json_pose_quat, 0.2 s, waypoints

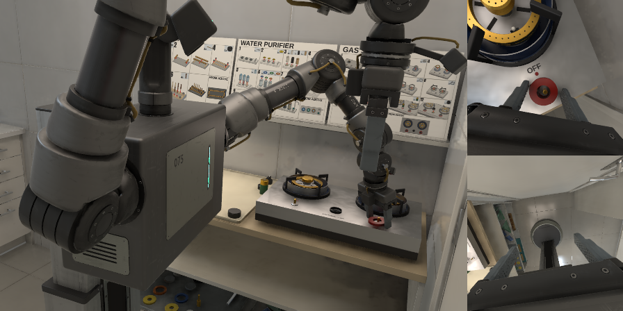R 450 -76 479, 0 0 -100, 0 -100 0, 110. L 520 540 101, 21 23 -95, 73 -69 -1, 63. Base. Camera 439 -655 631, -31 90 -30, 94 34 5
{"right": {"position": [0.450, -0.076, 0.479], "rotation": [0.000, 1.000, 0.000, 0.000], "gripper": 0.110}, "left": {"position": [0.520, 0.540, 0.101], "rotation": [0.065, -0.908, -0.389, -0.143], "gripper": 0.063}, "base": [0.000, 0.000, 0.000]}

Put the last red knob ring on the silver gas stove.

{"right": {"position": [0.451, -0.077, 0.479]}, "left": {"position": [0.507, 0.546, 0.141], "rotation": [0.062, -0.907, -0.391, -0.144]}, "base": [0.001, 0.000, 0.001]}
